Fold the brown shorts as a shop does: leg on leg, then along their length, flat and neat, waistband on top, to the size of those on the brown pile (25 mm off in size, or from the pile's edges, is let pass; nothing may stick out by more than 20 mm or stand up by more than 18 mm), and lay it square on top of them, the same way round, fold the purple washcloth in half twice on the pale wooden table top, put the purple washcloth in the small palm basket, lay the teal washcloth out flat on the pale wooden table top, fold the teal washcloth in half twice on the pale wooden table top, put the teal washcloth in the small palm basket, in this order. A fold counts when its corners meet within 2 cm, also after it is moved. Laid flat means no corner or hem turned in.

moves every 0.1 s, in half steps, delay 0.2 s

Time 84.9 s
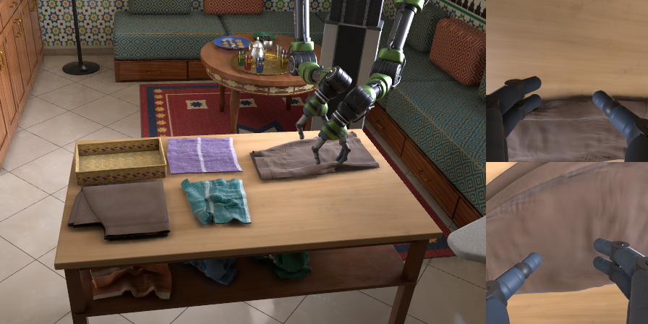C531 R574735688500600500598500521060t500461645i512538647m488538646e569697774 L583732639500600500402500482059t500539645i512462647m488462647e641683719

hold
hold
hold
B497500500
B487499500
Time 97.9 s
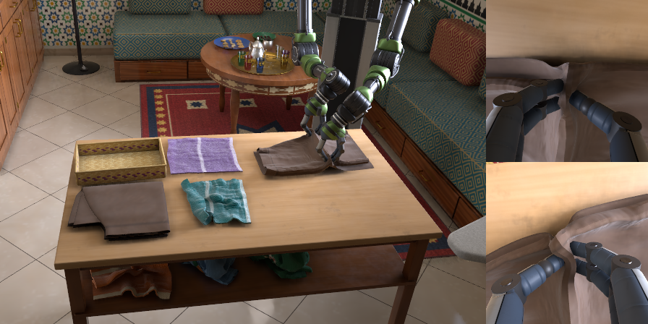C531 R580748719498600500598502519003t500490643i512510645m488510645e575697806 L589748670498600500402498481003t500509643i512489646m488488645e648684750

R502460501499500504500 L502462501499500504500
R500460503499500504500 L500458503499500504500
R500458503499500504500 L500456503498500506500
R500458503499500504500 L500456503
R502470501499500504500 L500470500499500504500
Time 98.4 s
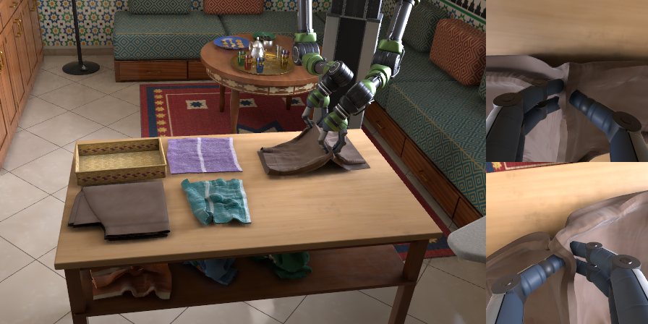C531 R580739719495600499598505519003t500490643i512510645m488510645e576697806 L589739670496600499402495481003t500509643i512489646m488489646e649685751

hold
hold
hold
hold
L500500503
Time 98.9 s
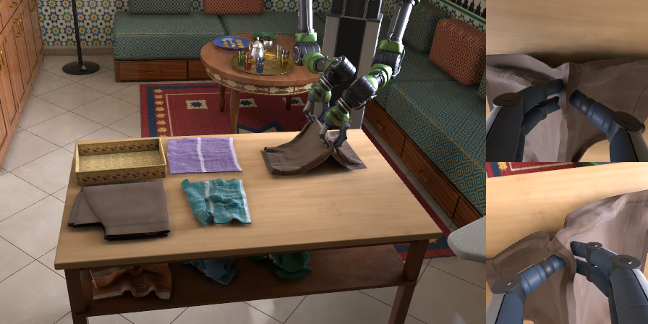C531 R580734719493600499598507519003t500490643i512510645m488510645e576697805 L589734670493600499402493481003t500509643i512489646m488489646e650685751

R499490502 L500490503
R499474502498500503500 L500474503498500503500
R500458500498500506500 L503458500498500506500
R501452498498496506500 L508450499498496506500
R499448494498494506500 L515448496498492506500
R498448489498490506500 L519448494498490506500
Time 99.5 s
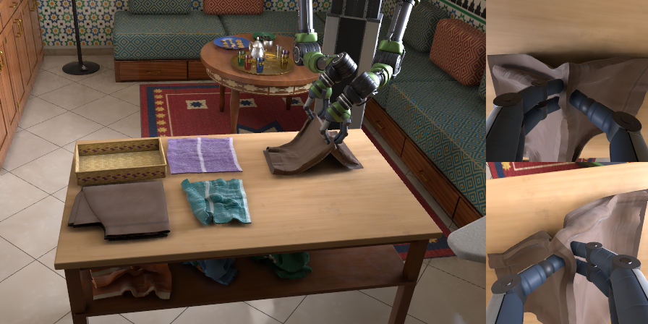C531 R580729719491600498598509519003t500490643i512510645m488510645e577697804 L589729670491600498402491481003t500509643i512489646m488489646e650686752

R496446485499486509500m500493498 L525446493498486506500
R495446479497482508500 L529444491498484506500
R493444475497480508500 L532444489497480508500
R492444473497478508500i500494498 L536444486497480508500
R493444468495478507500 L538444488495478507500
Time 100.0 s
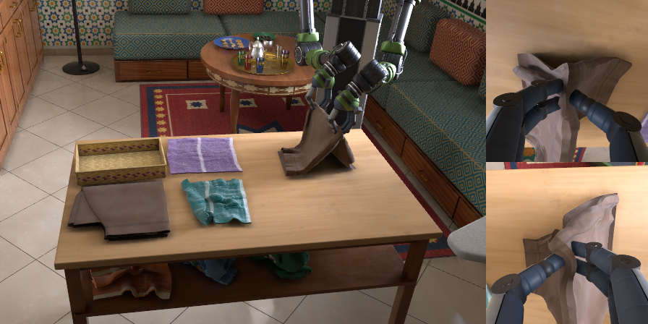C531 R579717715486599495595515528002t500490643i512510645m488510645e578695801 L594717668486599495405486471003t500509643i512489646m488489645e653687752

R493442465495476507500 L541444487497476505500
R492444463495474507500t500508497 L541444490497474505500
R493444461494474505500 L542444488495472504500
R494444459494472505500 L543444491495472504500
R495446458495472504500i500493498 L542444493494472505500
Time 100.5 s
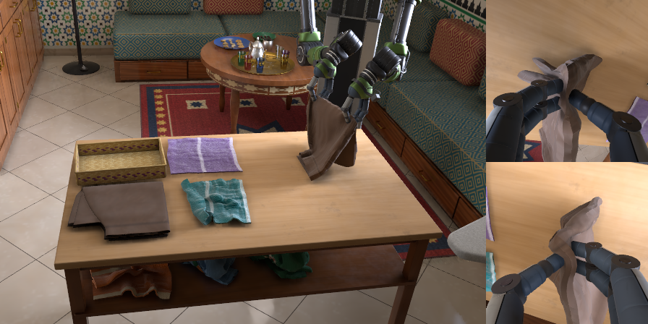C531 R577704707482598489587520545002t500490643i512510645m488510646e579693795 L603704665483598490413480455003t500509643i512489646m488489645e656688753

R495446455495472504500m500492497 L541444494494472505500
R495446455493474503500 L538446495493474503500
R497446456492474504500 L535448495493474503500
R498448457492476504500 L532448496493476503500
R499450460493476503500 L530450499493476503500
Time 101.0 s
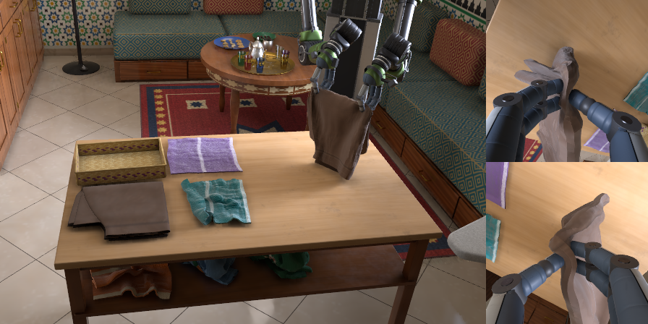C531 R576691696483597482575525562002t500490643i512509646m488510646e580690788 L612691662482597481425474438003t500509643i512489646m488489645e659689754

R500452461493478503500 L527450500494478501500
R501454464493478503500 L524454500494478501500
R500454466493480503500 L522454501494480501500
R500456468493482500500 L520458502494482501500
R501458471493484500500 L518458503494484501500
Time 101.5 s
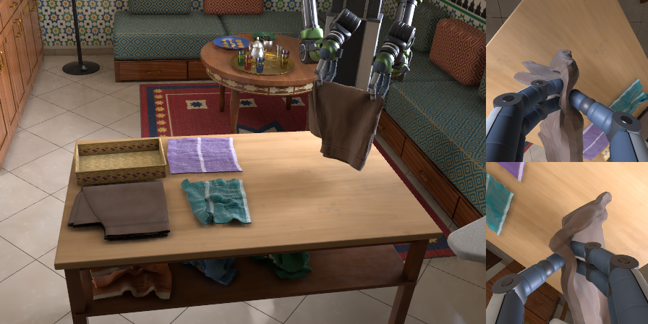C531 R576680686484595474562530573002t500490643i512509646m488510646e580686782 L619680661485595474438470427003t500509643i512489646m488489645e659688753

R502468477494486501500 L516466501494486501500
R502478480494488501500 L513478502494488501500
R503488482494490501500 L510490502496490499500
R501496484494490501500 L509496504496490499500
R501500488494492501500 L508498503496492499500
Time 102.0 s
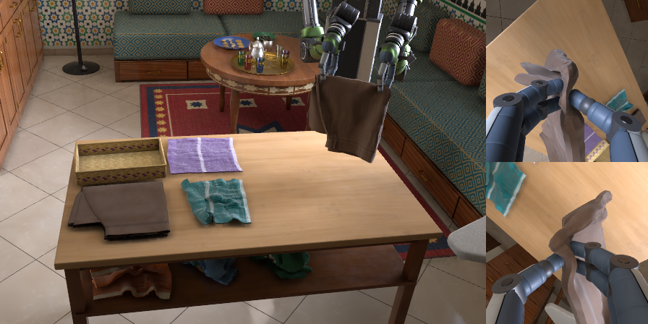C531 R577672680487594468553534578002t500490643i512509646m488510646e580683776 L623673661487594468447466422003t500509643i512489646m488489645e658687751

R500502490497494500500 L506500502497494500500
R500502493497494500500 L503500502497494500500
R499500494 L503500502497496500500
R500500497497496500500 L502500504497496500500
hold
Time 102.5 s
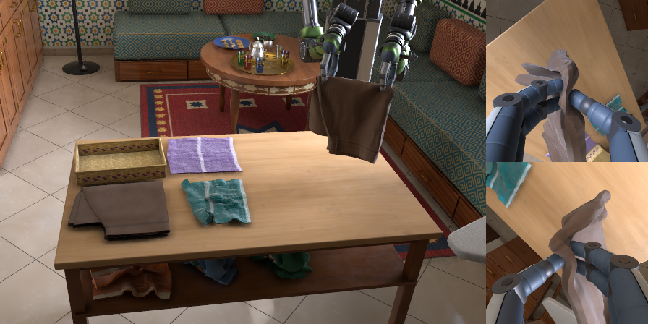C531 R577672676488593465548536580002t500490643i512509646m488510646e579682776 L624672661489593465452464420003t500509643i512489646m488489645e659688753

hold
L500500503
hold
hold
hold
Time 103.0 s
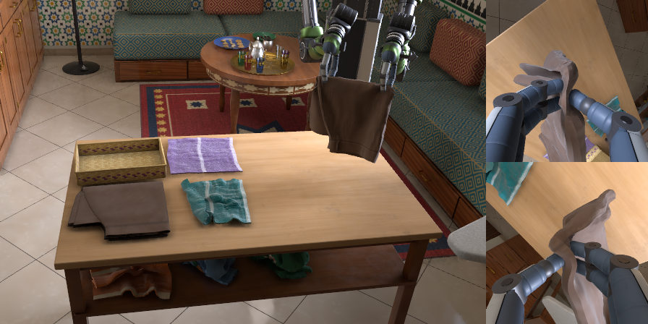C531 R577672676489593464547537580002t500490643i512509646m488510646e579683776 L625672661489593464453464420003t500509643i512489646m488489645e659689753

hold
R499498504 L499498504
hold
hold
hold
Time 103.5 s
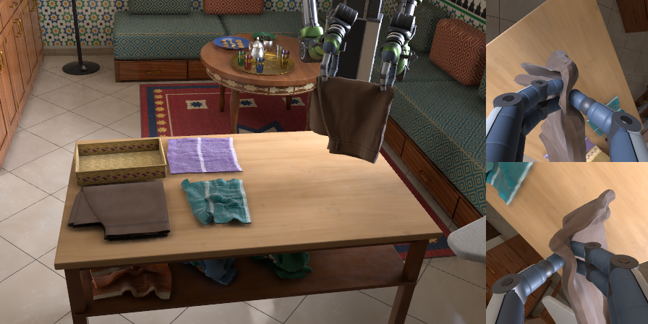C531 R577672676489593464547537580002t500490643i512509646m488510646e579683776 L625672661489593465453464420003t500509643i512489646m488489645e659689753

hold
hold
hold
hold
hold
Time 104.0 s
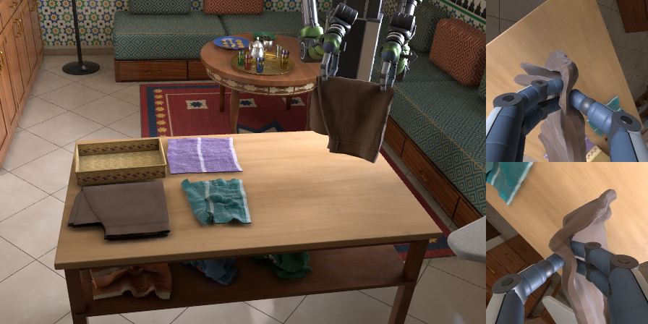C531 R577672676489593464547537580002t500490643i512509646m488510646e579683776 L625672661489593465453464420003t500509643i512489646m488489645e659689753

hold
hold
hold
hold
hold
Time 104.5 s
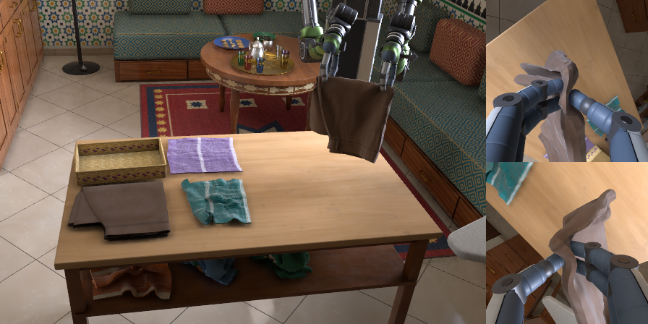C531 R577672676489593464547537580002t500490643i512509646m488510646e579683776 L625672661489593465453464420003t500509643i512489646m488489645e659689753

hold
B501498501
B502495502
B503490503
B504486503
B505483505
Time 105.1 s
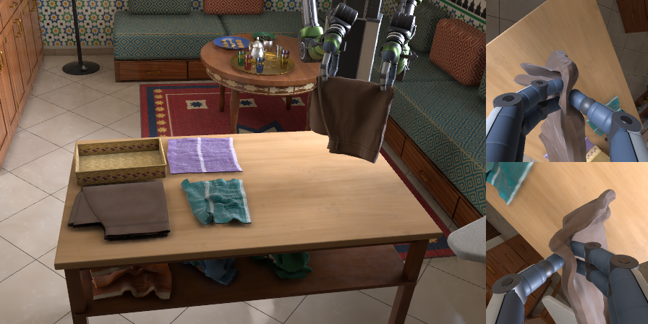C531 R577672676489593464547537580002t500490643i512509646m488510646e578683776 L625672661489593464453463419003t500509643i512489646m488489645e658689753

B506479506
B508475507
B509472508
B510469510
B511465511
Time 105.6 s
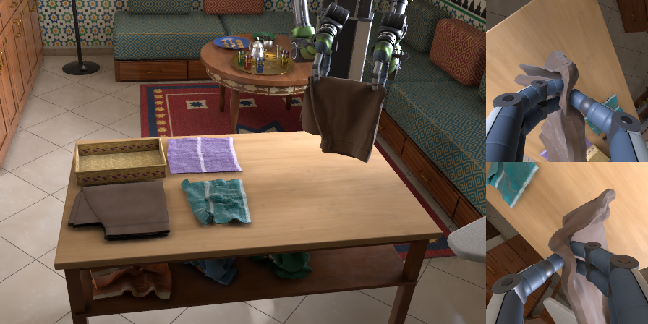C531 R569672675489593464545537581002t500490643i512509646m488510646e569683775 L617672661489593464455464419003t500509643i512489646m488489645e649689754

B512462511
B513458512
B514455513
B515452514
B516450515
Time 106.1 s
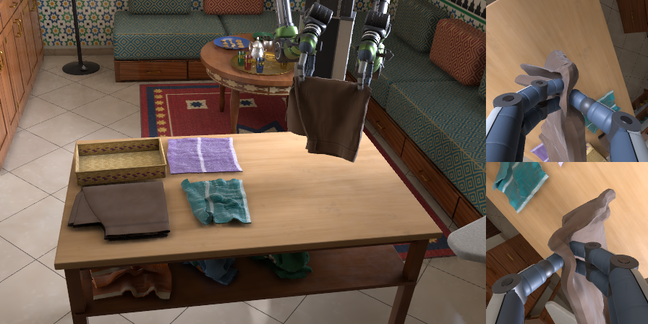C531 R557672673491593464542537583002t500490643i512509646m488510646e550683772 L605672660491593464458464417003t500509643i512489646m488489645e631689755

B518447516
B518445517
B519442517
B519440518
B520438519
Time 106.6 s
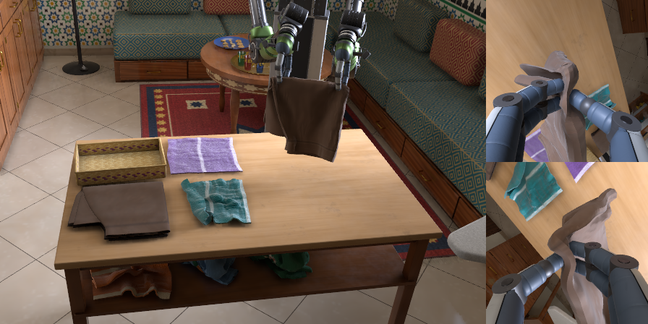C531 R535672668493593463537537585002t500490643i512509646m488510646e524683767 L584672659493593463463464414003t500509643i512489646m488489645e606689755

B521436519
B521434519
R496502502 B522433520
B522432520
B523431520
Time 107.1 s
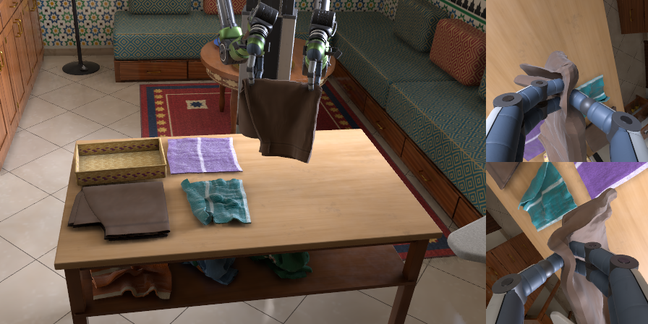C531 R511672661496593463530537588002t500490643i512509646m488510646e493683759 L560672655496593463470464412003t500509643i512489646m488489645e575689753

B523430521
B523430521
B523429521
B523429521
B523429522
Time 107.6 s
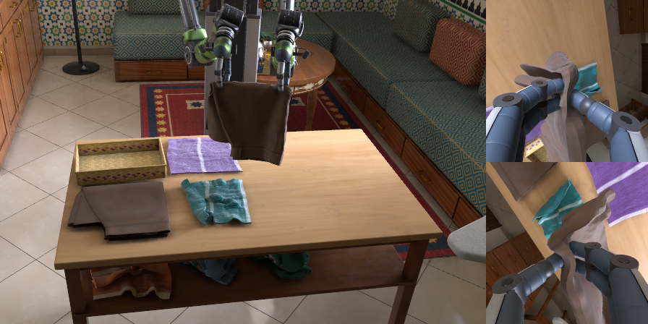C531 R484672651499593463523537590002t500490643i512509646m488510646e459683748 L534672649499593463477464410003t500509643i512489646m488490645e542689748

Lt500492497 B523429521
B523429521
R499500502 B523430521
Li500509497 B523431521
Lm500507498 B522433520
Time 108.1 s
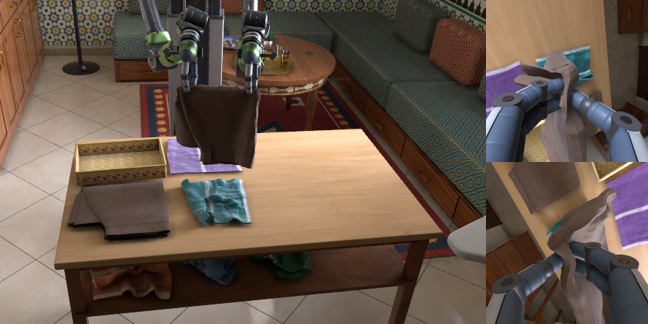C531 R461672640501593463517537592002t500490643i512509646m488510646e425683733 L511672642502593463483464408003t500509643i512489646m488489645e507689740

Lm500507497 B522434520
Lt500491496 B522435519
B521435518
B519437518
B519441519
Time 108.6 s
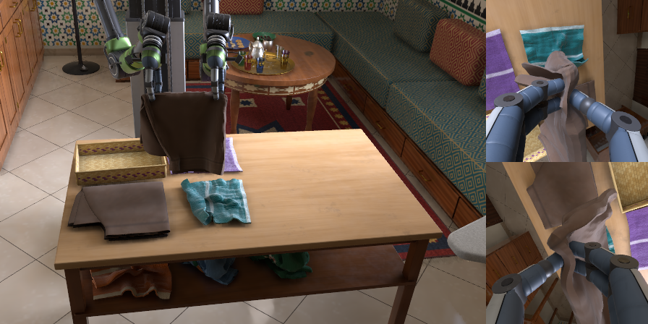C531 R435673625505593463510536593002t500490643i512509646m488510646e395682717 L484673631505593463490464407002t500509644i512489646m488490646e477689730

B519445518
B518446517
B517447515
B516449514
B515452514
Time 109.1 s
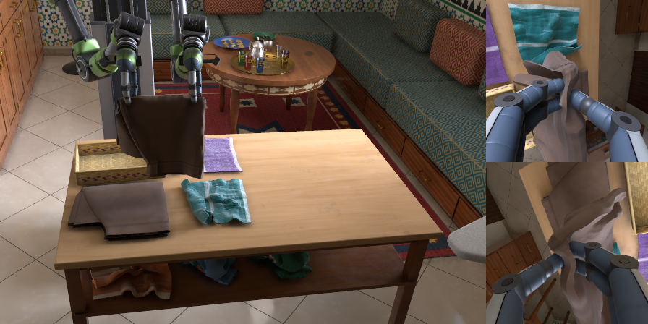C531 R418672613507593463503537593002t500490643i512509646m488510646e372681700 L467672623507593463498463407002t500509644i512489646m488490645e452689720

B514455513
B513459512
B512463512
B511466511
B510469509
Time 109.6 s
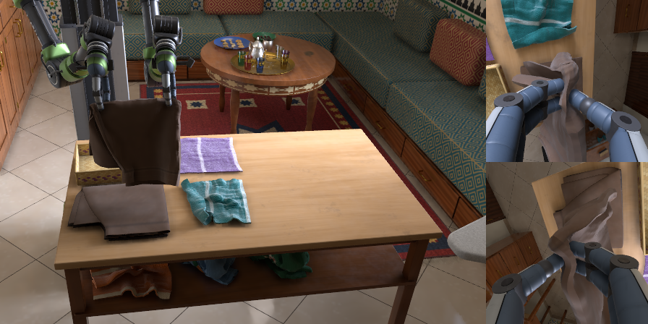C531 R399672600509593464498537593002t500491643i512509646m488510646e352681687 L448672612509593464503463407002t500509644i512489646m488490645e431689710

B508473508
B507478508
B507481507
B506483505
B504486503
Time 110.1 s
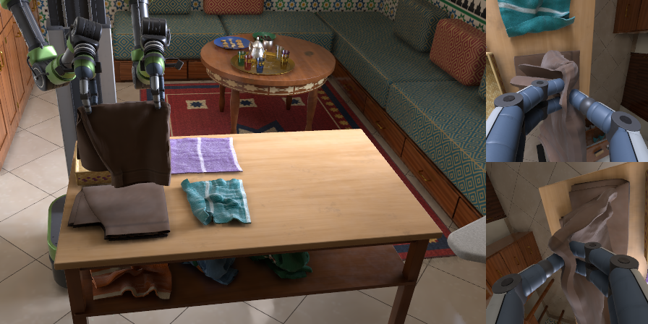C531 R393672593510593464494537593002t500490643i512509646m488510646e338682676 L440673607510593464506463407002t500509644i512489646m488490645e417688702

L494488515 B502490502
B501494501
Ri500493497
hold
hold
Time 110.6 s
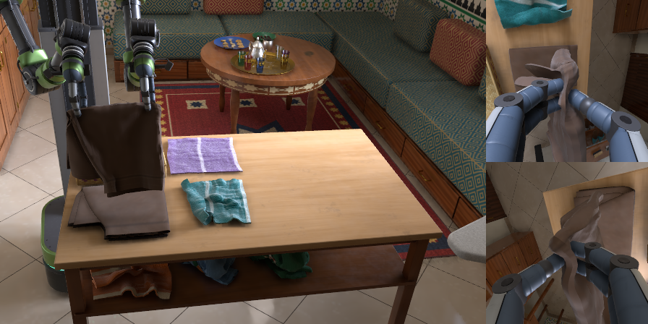C531 R387672590511593464493537593002t500491643i512509646m488510646e333682673 L434672604511593464507463407002t500509644i512489646m488490645e411688699

hold
hold
hold
hold
hold
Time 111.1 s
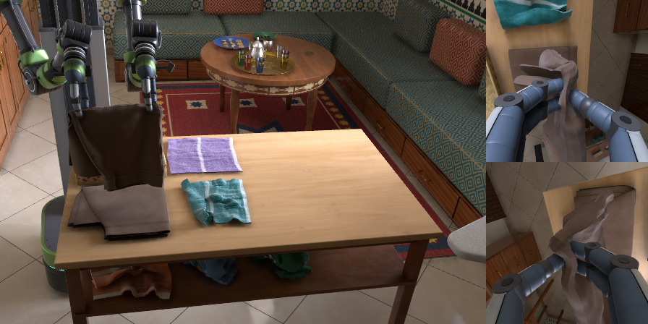C531 R388672589511593464493537593002t500491643i512509646m488510646e333682673 L435672604511593464507464407002t500509644i512489646m488490645e411688699

hold
hold
hold
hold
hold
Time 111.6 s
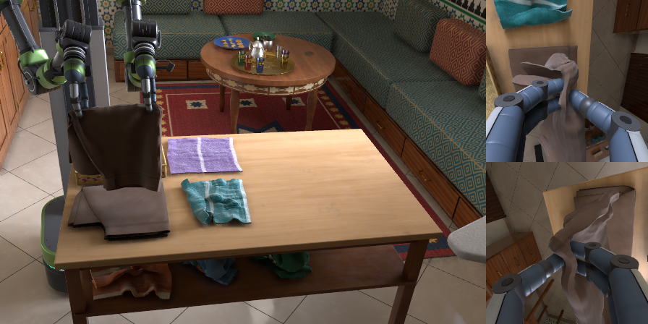C531 R388672589511593464493537593002t500491643i512509646m488510646e333682673 L435672604511593464507464407002t500509644i512489646m488490645e411688699

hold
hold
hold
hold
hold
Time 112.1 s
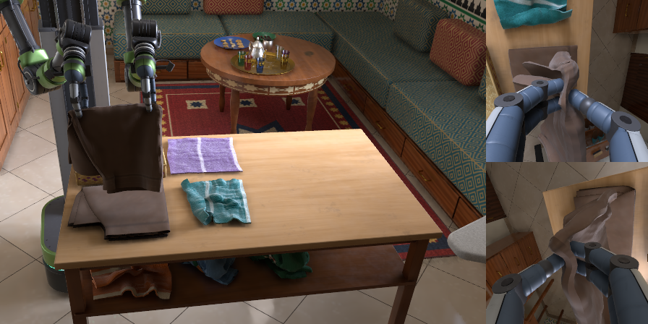C531 R388672589511593464493537593002t500491643i512509646m488510646e333682673 L435672604511593464507464407002t500509644i512489646m488490645e411688699

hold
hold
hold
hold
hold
